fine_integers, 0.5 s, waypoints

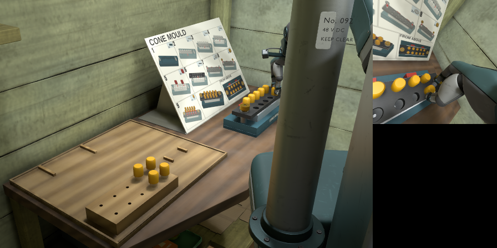R 745 78 87, 0 0 -100, 100 9 0, 9, tips 16 29 124, 15 62 125, 7 45 62. Base. Camera -421 262 515, 89 8 -44, 10 -100 1
74467,7779,8691,21121,23208,10,900,1582,2935,12404,1542,6153,12520,680,4516,6236,0,0,0

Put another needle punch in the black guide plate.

74450,7750,8654,21099,23259,58,1465,1579,2620,12404,1533,6579,12520,680,4416,6685,-7,3,-11
